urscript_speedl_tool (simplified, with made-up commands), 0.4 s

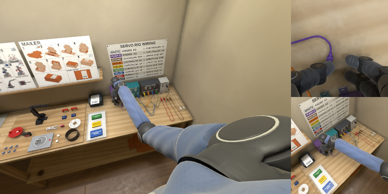R -242 910 819, 0 100 1, -100 0 9, 17, tips 0 -20 176, 15 19 178, -15 20 178. Base. Head -34 45. Camera 944, 0 71 70, 100 0 0

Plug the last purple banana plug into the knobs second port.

speedl(in_tool([0.001, -0.018, -0.023, 0.00, 0.00, 0.00]), a=5)
rq_move(224)
set_thumb([0.000, 0.000, 0.000])
set_index([0.000, 0.000, 0.000])
set_middle([0.000, 0.000, 0.000])
set_base([0.000, 0.000, 0.000])
set_head([0.00, 0.00])
